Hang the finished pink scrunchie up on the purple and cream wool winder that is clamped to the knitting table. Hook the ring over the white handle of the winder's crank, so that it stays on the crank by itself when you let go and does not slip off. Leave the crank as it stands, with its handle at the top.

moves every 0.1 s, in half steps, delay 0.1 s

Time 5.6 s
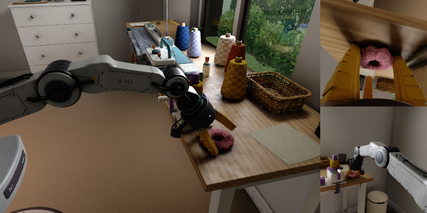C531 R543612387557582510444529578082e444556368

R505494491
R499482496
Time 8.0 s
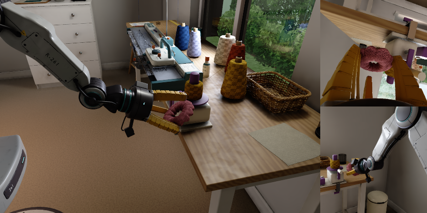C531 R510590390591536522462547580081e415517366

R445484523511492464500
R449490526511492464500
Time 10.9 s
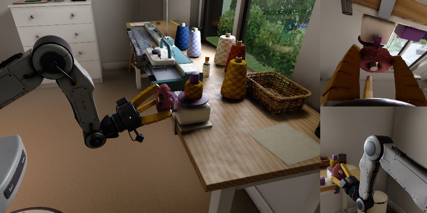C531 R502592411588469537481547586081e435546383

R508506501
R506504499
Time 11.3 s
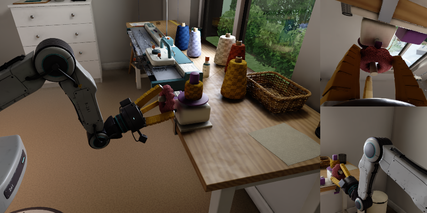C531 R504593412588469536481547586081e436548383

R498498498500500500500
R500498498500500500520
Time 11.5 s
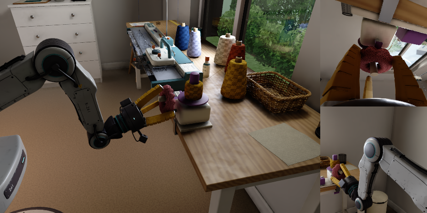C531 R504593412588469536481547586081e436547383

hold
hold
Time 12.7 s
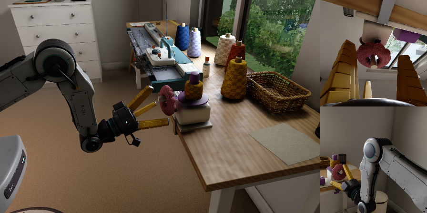C531 R497595409588469536481547586101e436548383

R445520474495500517500
R452518479493500519500
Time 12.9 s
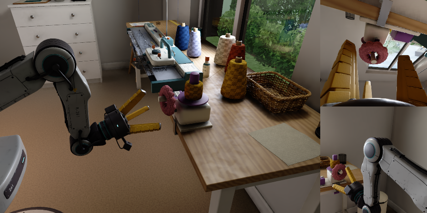C531 R491598406589473537479548585101e436547383

R465512485494500515500
R480508491495500509500
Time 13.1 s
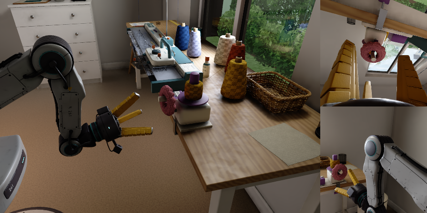C531 R485600404591481537476549584101e434545383

R493504495
hold
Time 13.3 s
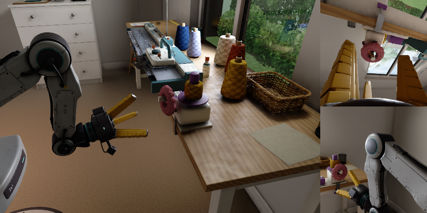C531 R483601403591485538474549583101e434544383

R500500498
hold
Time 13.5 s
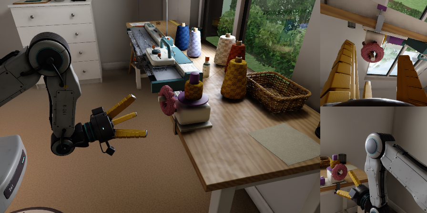C531 R483601403591485538474550583101e434544382

hold
hold
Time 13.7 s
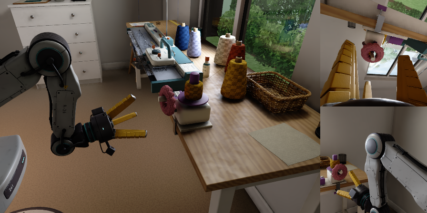C531 R483601403591485538474550583101e434544382

hold
hold
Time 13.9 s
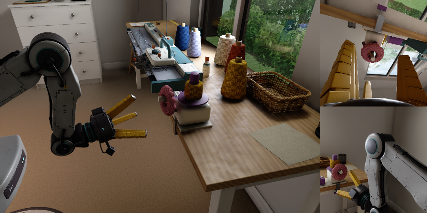C531 R483601403591485538474550583101e434544382

hold
hold
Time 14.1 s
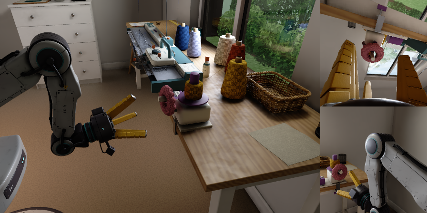C531 R483601403591485538474550583101e434544382

done
